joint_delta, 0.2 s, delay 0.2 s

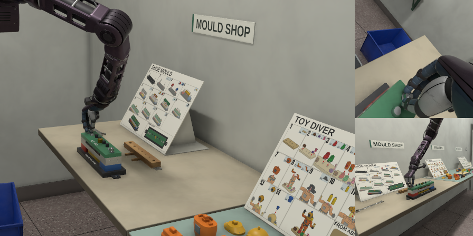R joints 62 51 -123 97 116 -14 -78, 322 -150 88, 0 0 -100, 2 100 0, 5, tips 14 29 104, 20 47 106, 4 47 105, -8 36 47, -18 35 43. Torso joints 853. Base. Camera -592 -1534 594, 67 69 -27, 72 -69 4

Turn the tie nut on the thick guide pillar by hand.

R480490560468511375388502t500498500i500502500m500502500r500500500l500500500 B500500500
